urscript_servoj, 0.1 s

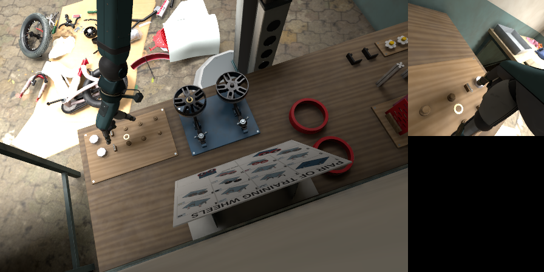R joints -35 73 73 -4 10, 607 404 64, -5 9 -99, 89 45 0, 69, tips 15 -12 123, 15 101 125, 6 44 75. Torso joints 820. Base. Camera 386 806 825, -5 -34 -94, -94 33 -7
servoj([-0.6059, 1.2788, 1.2786, -0.0670, 0.1685])
rq_move(71)
set_thumb([0.015, -0.012, 0.123])
set_index([0.015, 0.101, 0.125])
set_middle([0.006, 0.044, 0.075])
set_torso([0.820])
set_base([0.000, 0.000, 0.0000])

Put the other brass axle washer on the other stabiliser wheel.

servoj([-0.6057, 1.2878, 1.2705, -0.0677, 0.1683])
rq_move(104)
set_thumb([0.015, 0.003, 0.124])
set_index([0.015, 0.093, 0.125])
set_base([0.000, 0.000, -0.0002])
